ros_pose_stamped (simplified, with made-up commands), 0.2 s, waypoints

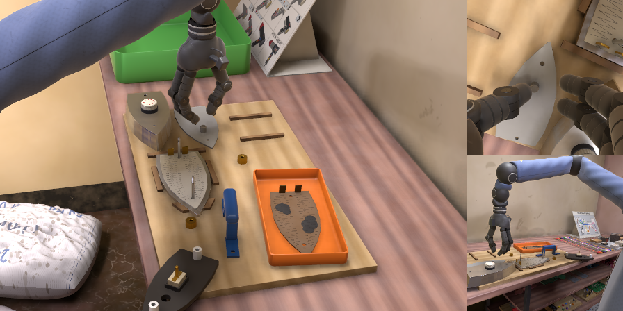R 689 58 90, -1 0 -100, -98 -21 1, 29, tips 0 -27 177, 15 25 178, -15 25 178. Base. Camera 221 -1218 830, 34 78 -53, 93 -38 3
pose: {position: {x: 0.6885, y: 0.0583, z: 0.0897}, orientation: {x: 0.776, y: -0.630, z: -0.002, w: 0.001}}
gripper: {position: 0.0295}
thumb: {thumb_x: 0.0000, thumb_y: -0.0268, thumb_z: 0.1768}
index: {index_x: 0.0152, index_y: 0.0252, index_z: 0.1781}
middle: {middle_x: -0.0152, middle_y: 0.0252, middle_z: 0.1783}
base: {forward: 0.0000, left: 0.0000, turn_left: 0.000}

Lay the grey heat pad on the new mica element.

pose: {position: {x: 0.6998, y: 0.0686, z: 0.0833}, orientation: {x: 0.722, y: -0.692, z: -0.001, w: -0.003}}
thumb: {thumb_x: 0.0000, thumb_y: -0.0266, thumb_z: 0.1767}
index: {index_x: 0.0152, index_y: 0.0253, index_z: 0.1781}
middle: {middle_x: -0.0152, middle_y: 0.0253, middle_z: 0.1783}
